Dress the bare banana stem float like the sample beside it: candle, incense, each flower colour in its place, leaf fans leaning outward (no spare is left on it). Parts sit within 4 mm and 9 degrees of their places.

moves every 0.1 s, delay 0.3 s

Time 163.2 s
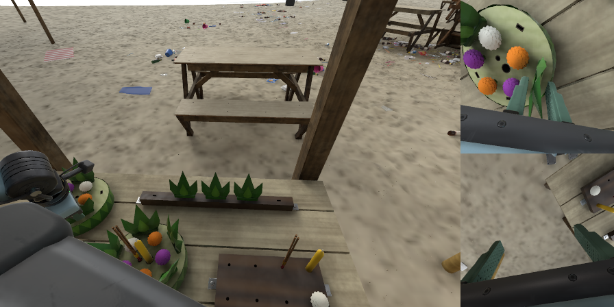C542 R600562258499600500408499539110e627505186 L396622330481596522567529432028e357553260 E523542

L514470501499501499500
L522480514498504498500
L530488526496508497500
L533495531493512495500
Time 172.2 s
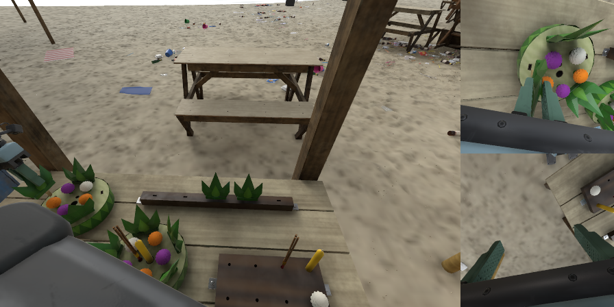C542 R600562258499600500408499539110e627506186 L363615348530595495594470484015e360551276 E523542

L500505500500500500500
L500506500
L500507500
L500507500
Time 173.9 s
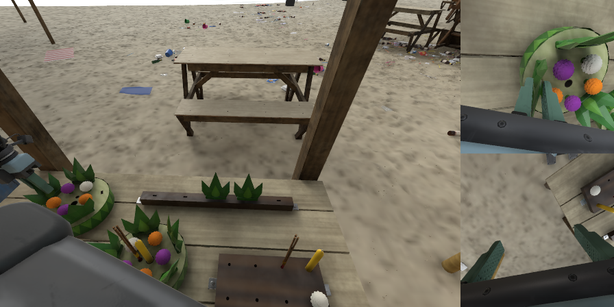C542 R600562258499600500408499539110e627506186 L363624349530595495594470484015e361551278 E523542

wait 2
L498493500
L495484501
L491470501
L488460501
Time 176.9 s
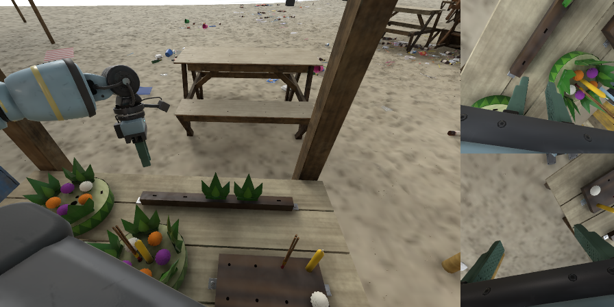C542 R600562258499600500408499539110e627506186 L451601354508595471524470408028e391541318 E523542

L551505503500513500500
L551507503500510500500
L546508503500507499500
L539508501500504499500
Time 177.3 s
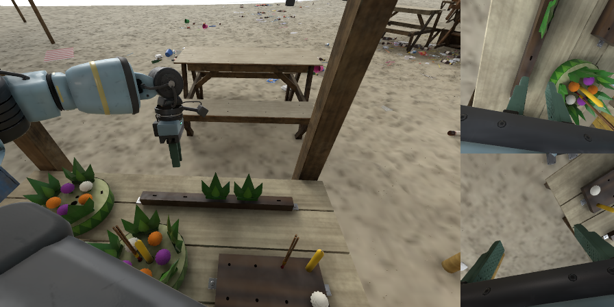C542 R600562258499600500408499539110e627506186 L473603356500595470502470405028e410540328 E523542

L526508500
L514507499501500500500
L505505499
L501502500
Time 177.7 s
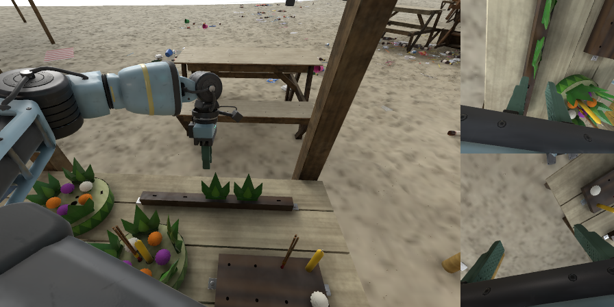C542 R600562258499600500408499539110e627506186 L489606356499595470494470405028e425542332 E523542

hold
hold
L500504499
L500509497
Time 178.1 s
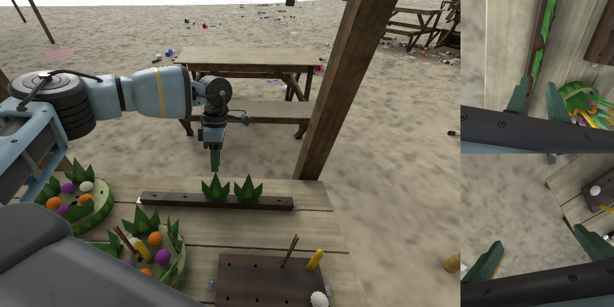C542 R600562258499600500408499539110e627506186 L491608356498596470495470405028e427543332 E523542

L500516495
L500523493
L499528491e499509500
L499528491
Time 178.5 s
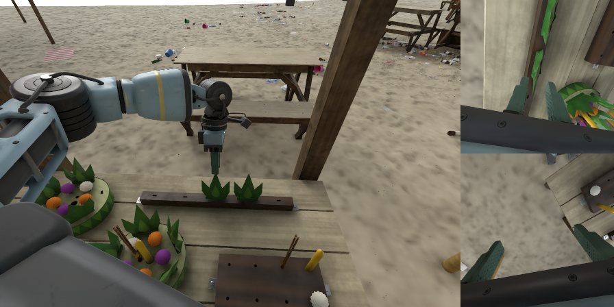C542 R600562258499600500408499539110e627506186 L491611355499596470495470405028e427545332 E523542

L499524492
L500521494
L500515496500501500500
L500509497
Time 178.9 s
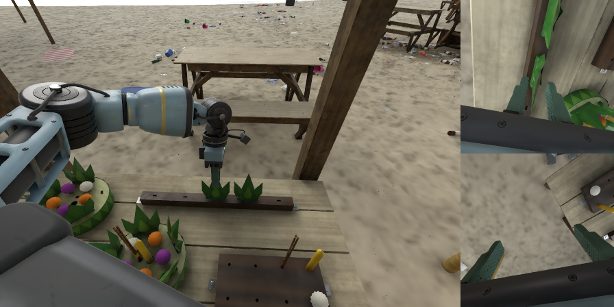C542 R600562258499600500408499539110e627506186 L491623351498595470495470405028e426549332 E523542

L500504498500500500500
hold
hold
L500499501500500500497
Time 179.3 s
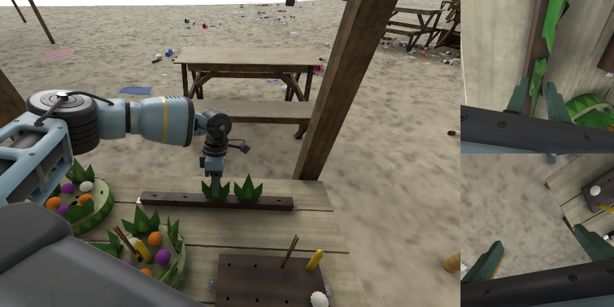C542 R600562258499600500408499539110e627506186 L491628350498595470494470405028e426552332 E523542

hold
L500500500500500500497
hold
L500500500500500500497
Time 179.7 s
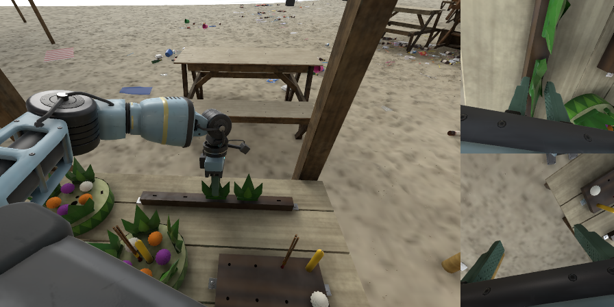C542 R600562258499600500408499539110e627506186 L491628350498595470494470405021e426551332 E523542

L500500500
L500500500500500500497
hold
L500500500500500500497
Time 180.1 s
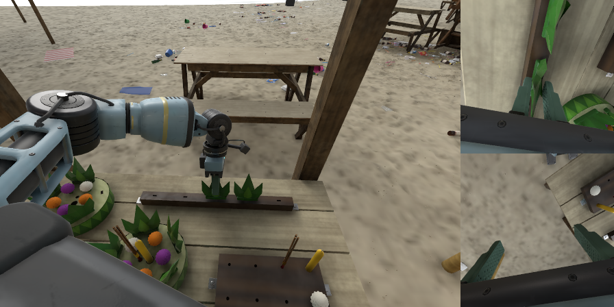C542 R600562258499600500408499539110e627506186 L491628350498595470494470405015e426552332 E523542

hold
L500500500500500500497
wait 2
L500492500
L500483500
L498472500
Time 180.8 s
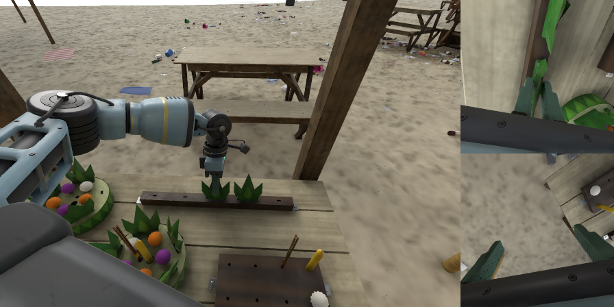C542 R600562258499600500408499539110e627506186 L491628350498595470494470405015e426552332 E523542

L494465500500501500500
L482465500500504500500
L470472501500507500500
L459481501499511500500
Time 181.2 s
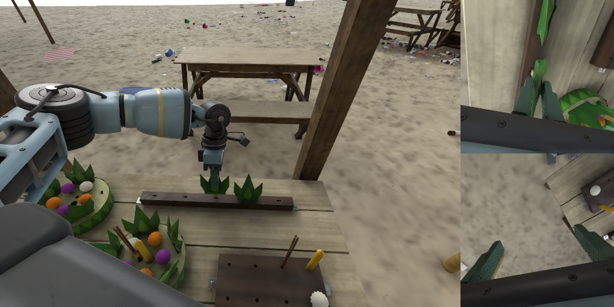C542 R600562258499600500408499539110e627506186 L489615350498596471493471405015e423546332 E523542

L453488501499515500500e468491489
L453493501500518500500
L455496502500519500500
L455500502500518501500
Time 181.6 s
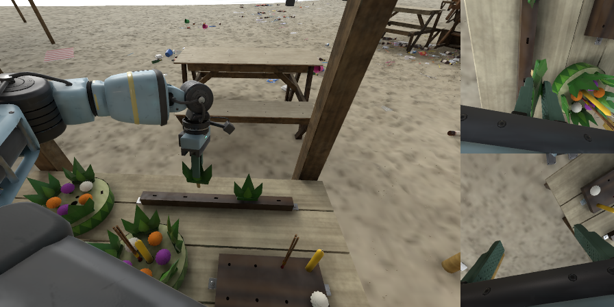C542 R600562258499600500408499539110e627506186 L473608350494595471478470407015e410542328 E523542

L455501502500518501500
L456502502500518501500
L456503502500519500500
L456503501500519500500
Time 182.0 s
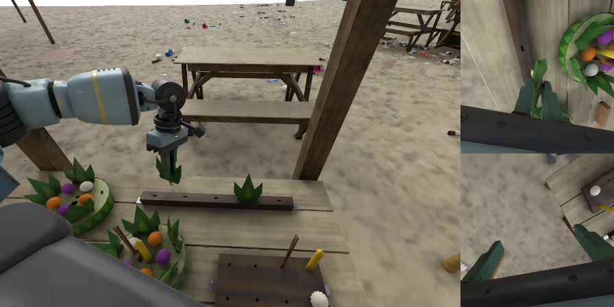C542 R600562258499600500408499539110e627506186 L453607351486596474453471416015e398542322 E523542

L456503501500518500500
L456503502500518501500
L455504503500518501500e478500480
L452505502499517500500
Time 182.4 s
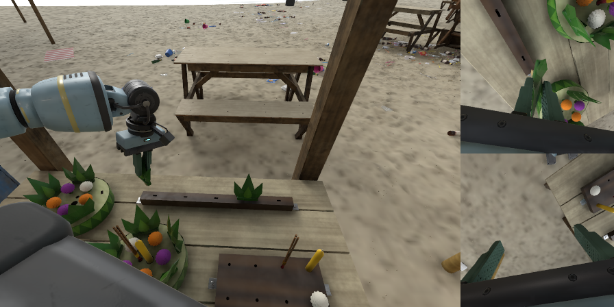C542 R600562258499600500408499539110e627506186 L434608352480596480432471433015e386543314 E523542

L450506502499515500500
L453507501500511500500
L461508501500507500500
L474508501
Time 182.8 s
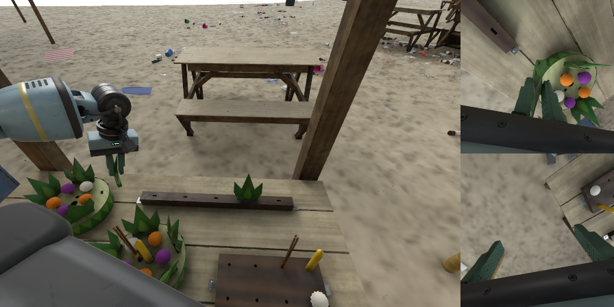C542 R600562258499600500408499539110e627506186 L413610353475596485417471452015e376545304 E523542

L485507501
L494504500
hold
L500500500
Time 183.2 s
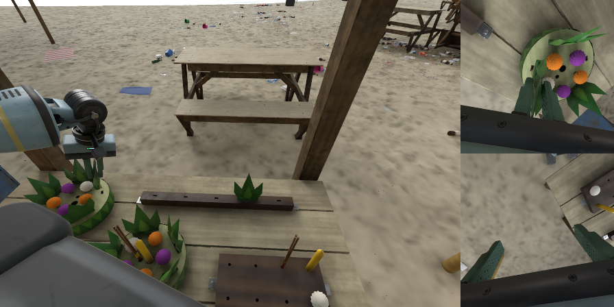C542 R600562258499600500408499539110e627506186 L400614354474596486414471457015e372546299 E523542

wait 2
L500503500501501500500
L500505499
L500506499
L500506499
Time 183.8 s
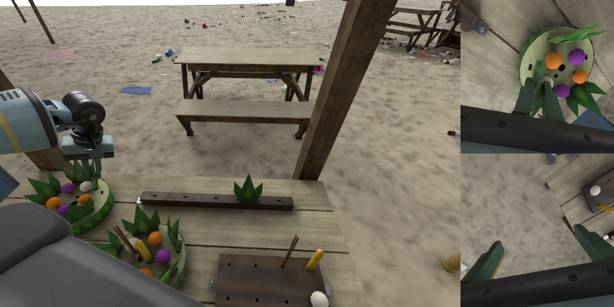C542 R600562258499600500408499539110e627506186 L400614354474596487414471457015e371546298 E523542

L500506500500501500500
L500506500
L500506500
L500506500
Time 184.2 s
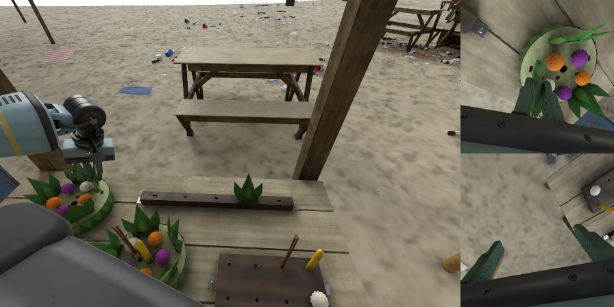C542 R600562258499600500408499539110e627506186 L400617353474596488414471458015e371547298 E523542

L500507500
L500509500
L500510500
L500509500
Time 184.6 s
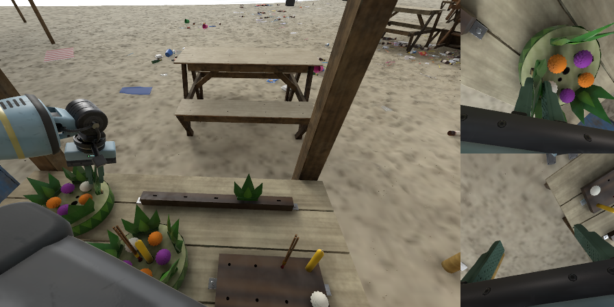C542 R600562258499600500408499539110e627506186 L400619353474596488414471459015e372547299 E523542

L500508500
L500506500
L500503500
hold
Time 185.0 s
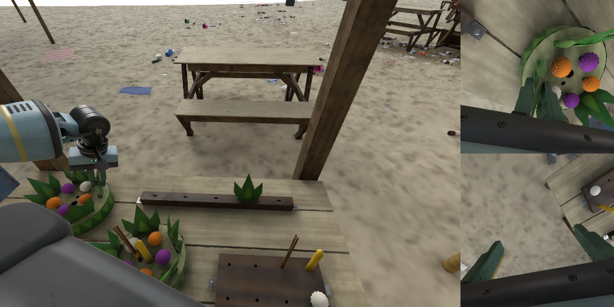C542 R600562258499600500408499539110e627506186 L400624353474596488414471459015e372548299 E523542

hold
L500501500500500500513
hold
hold
hold
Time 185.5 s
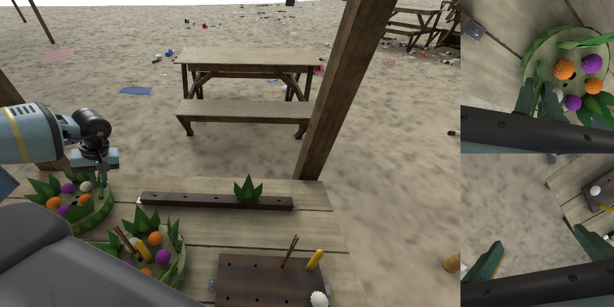C542 R600562258499600500408499539110e627506186 L400625353474596488414471458015e372548300 E523542

hold
hold
L502492501
L505482503
L509468504
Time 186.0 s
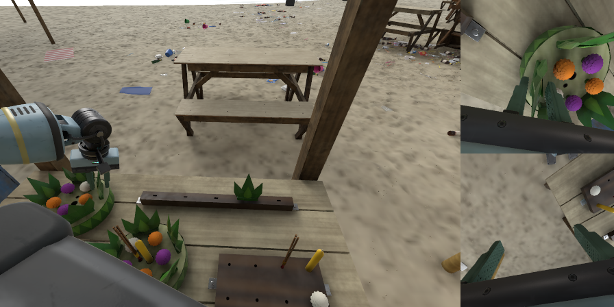C542 R600562258499600500408499539110e627506186 L400625353474596488414471458028e372548300 E523542

L513457505
L518455506500499500500
L524460505500498500500e510487513
L535470504500495501500
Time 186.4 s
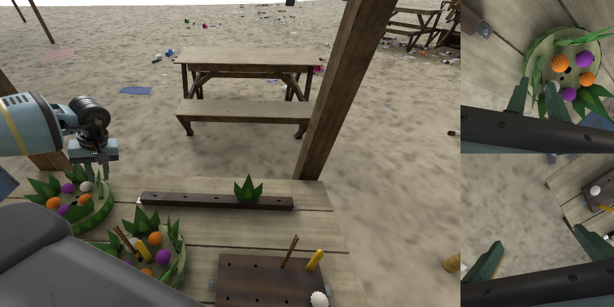C542 R600562258499600500408499539110e627506186 L405609355474596488414472458028e373546300 E523542

L546479504500491501500
L553488502499487500500
L555494501500484500500
L554499500500482500500
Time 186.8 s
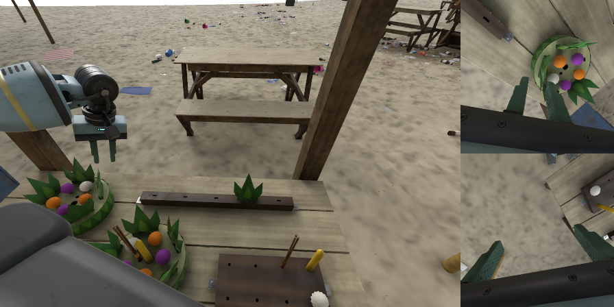C542 R600562258499600500408499539110e627506186 L418598357474596486417471452028e380541308 E523542

L554502500500481499500e535494525
L554504500500481499500e535494522
L554505499500481500500
L554506499500481500500
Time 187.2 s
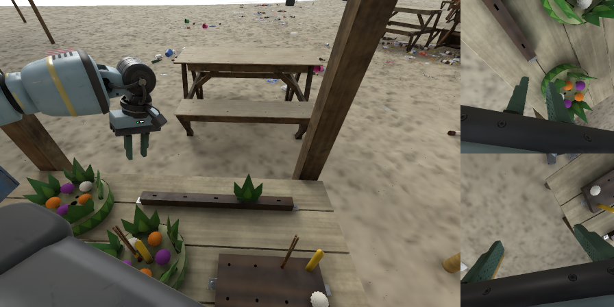C542 R600562258499600500408499539110e627506186 L442597357479596479433471432028e394538319 E523542

L554506500500481500500
L554505500500481499500
L554505500500481499500
L554506499500481500500e539501510
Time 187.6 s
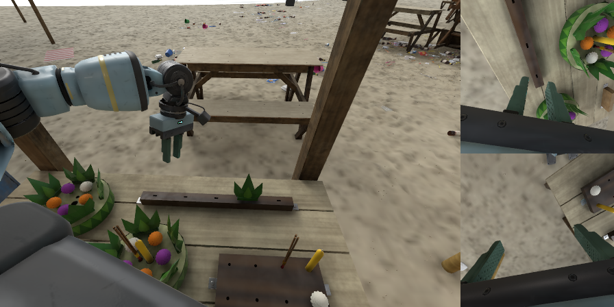C542 R600562258499600500408499539110e627506186 L469600356486595473458470414028e410539328 E523542

L555506499501482500500e540501508
L555507500501484500500e542504506
L554508500500487499500e544506504
L549510499500491499500
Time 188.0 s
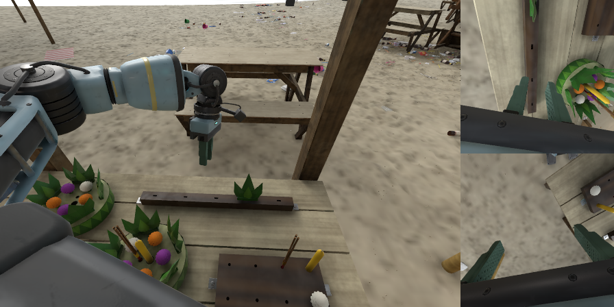C542 R600562258499600500408499538110e627506186 L490601356493595471481470407028e428540332 E523542

L542509499501495500500
L529509498501498500500
L516508498
L506505499
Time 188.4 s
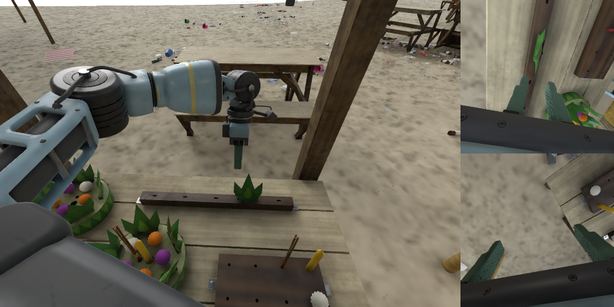C542 R600562258499600500408499539110e627506186 L512605355497595470495470405028e447543333 E523542

hold
hold
hold
L500504499
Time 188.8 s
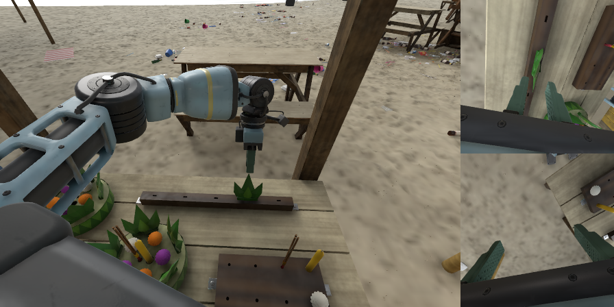C542 R600562258499600500408499539110e627506186 L516608354498595470495470405028e451544333 E523542

L500509497
L499517495
L500523493
L499527492
L499528492
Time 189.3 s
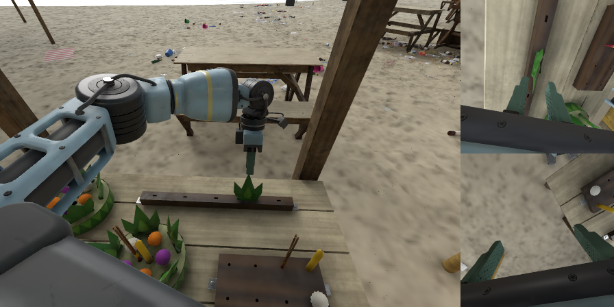C542 R600562258499600500408499539110e627506186 L516610354498595470495470405028e450546333 E523542

L499525492
L500521493
L500515496500500499500
L500509497
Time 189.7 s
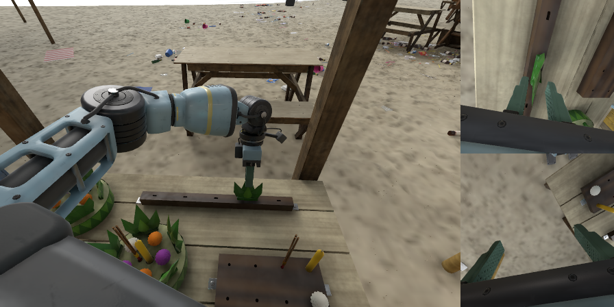C542 R600562258499600500408499539110e627506186 L516623349498595470495470405028e450552333 E523542

hold
L500501500
L500500500500500500497
L500500500
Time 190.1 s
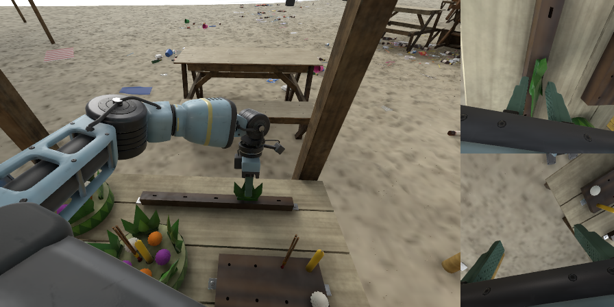C542 R600562258499600500408499539110e627506186 L516628348499595470495470405028e449554333 E523542

L500500500500500500497
L500500500500500500497
hold
L500500500500500500497
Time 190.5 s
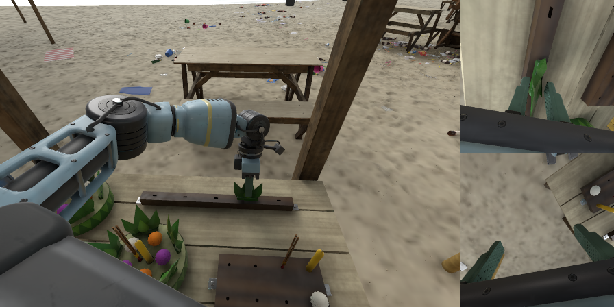C542 R600562258499600500408499539110e627506186 L516628348499595470495470405024e449554333 E523542

hold
L500500500500500500497
hold
L500500500500500500497
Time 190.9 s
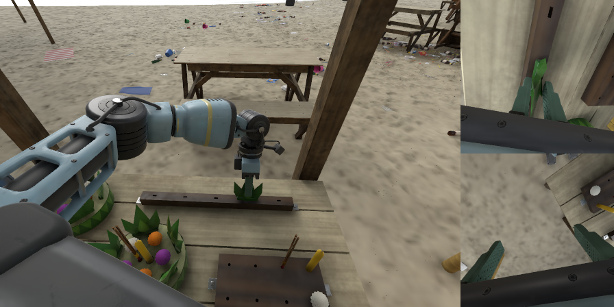C542 R600562258499600500408499539110e627506186 L516628348499595470495470405019e449554333 E523542

hold
L500500500500500500497
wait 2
L500492500
L500483500
L498470500
L493461500499499500500e489476502
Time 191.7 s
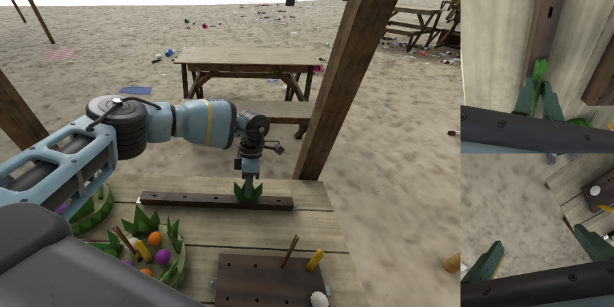C542 R600562258499600500408499539110e627506186 L516627348499595470495470405015e449554333 E523542

L481460500500496500500
L468466499500493500500
L459473499499488500500
L455480500499485500500
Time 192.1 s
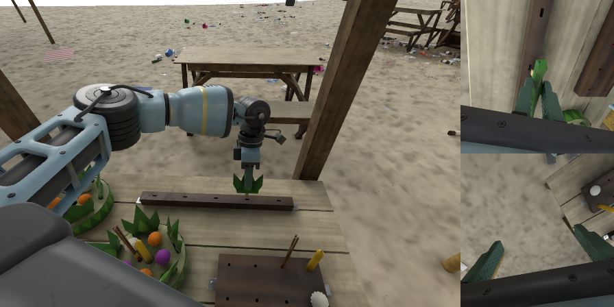C542 R600562258499600500408499539110e627506186 L511611348499595470497470405015e442544333 E523542

L457486500500483500500
L461489500500482500500
L466492500499482501500
L469494500499482501500
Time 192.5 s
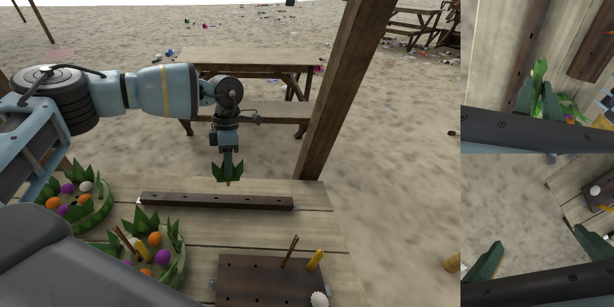C542 R600562258499600500408499539110e627506186 L493602348506595471517470406015e421540331 E523542

L470496500500482500500
L470496500500482500500e467497484
L471496499500482500500e469498483
L472496499500482500500e470501482
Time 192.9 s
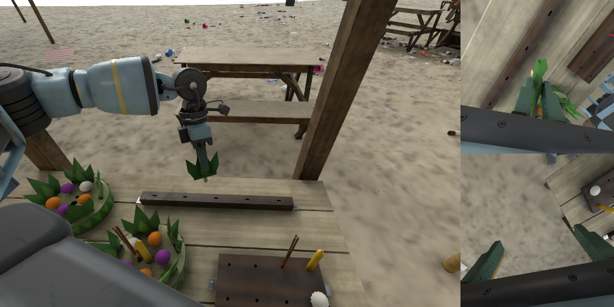C542 R600562258499600500408499539110e627506186 L481599348513595473540470413015e404539325 E523542

L472496499500482500500e470501480
L471497499499482500500e471502479
L471496499499482500500
L471496498500482501500
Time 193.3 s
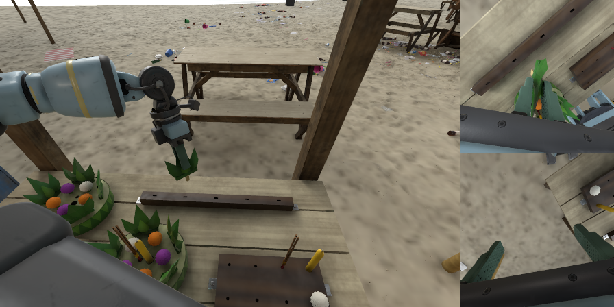C542 R600562258499600500408499539110e627506186 L468597348520595478562470428015e391539317 E523542

L471495497500482501500
L471496497500481500500
L471497496500481500500
L471496496500482500500
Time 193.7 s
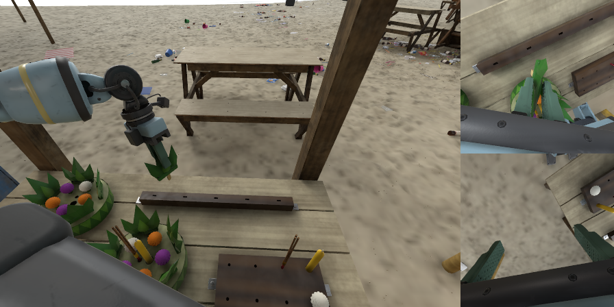C542 R599562258499600500408499539110e627506186 L455595347525595484580470448015e379540307 E523542

L471496496500482500500
L471496496500482500500
L471496495499482500500
L471496494499482500500
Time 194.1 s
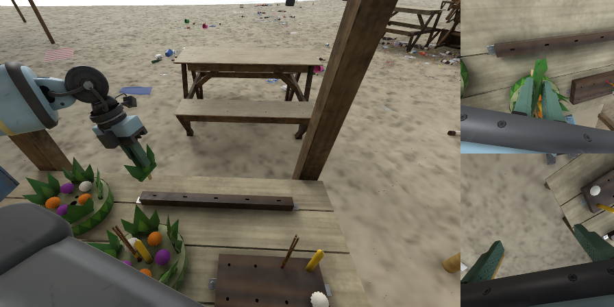C542 R600562258499600500408499539110e627506186 L441593346529595492592470476015e370544296 E523542

L471496493500482500500
L471496493500482500500
L471496493500482501500
L471496493500482501500
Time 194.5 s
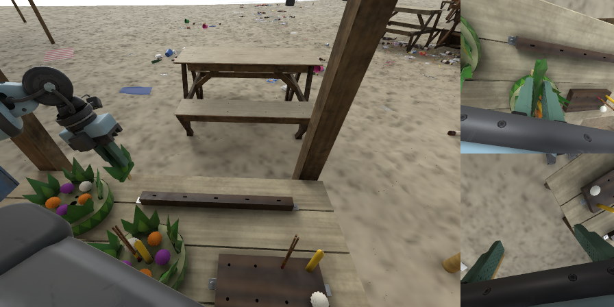C542 R600562258499600500408499539110e627506186 L429592343530595499595470499015e363548283 E523542

L472496492500482500500e492511473
L472497492500482500500e493512474
L471497491499481500500e494511474
L471496491500481500500e496510474
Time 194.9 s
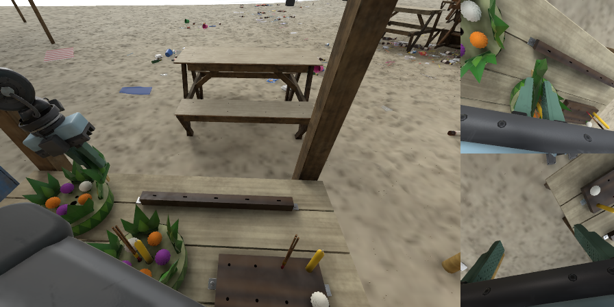C542 R599562258499600500408499539110e627506186 L416590340529595508592470525015e359552271 E523542

L471498491500482500500
L471500491500482500500
L469501490499482500500
L466504489499482500500e500509475
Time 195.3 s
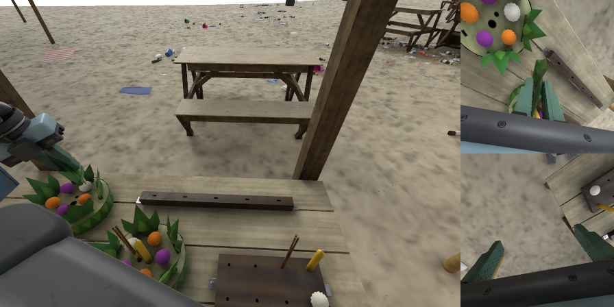C542 R600562258499600500408499539110e627506186 L404588337526595516581470550015e357556260 E523542

L463510488500482500500e501511470
L461518487500482500500e503511470
L464528488500484500500e504510472
Re500500500 L470538489500487501500e505509474
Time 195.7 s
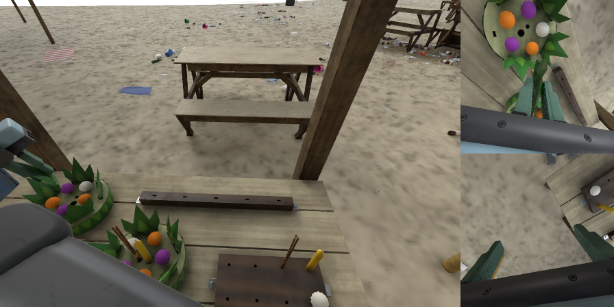C542 R600562258499600500408499539110e627505186 L389590332521595522564470571015e357560248 E523542

L479539493500491501500e504508481
L488538496500495500500e503507489
L495529498
L499516500
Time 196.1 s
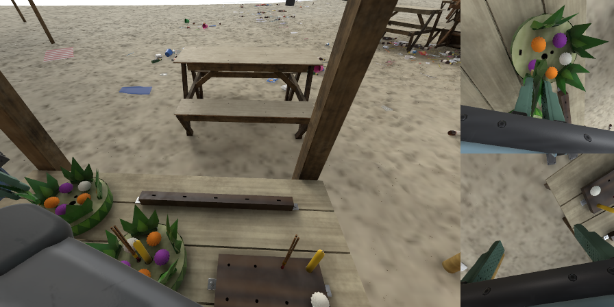C542 R599561258499600500408499539110e627506186 L375603328516595526547470583015e359564237 E523542

L500508499
hold
L500500500
hold
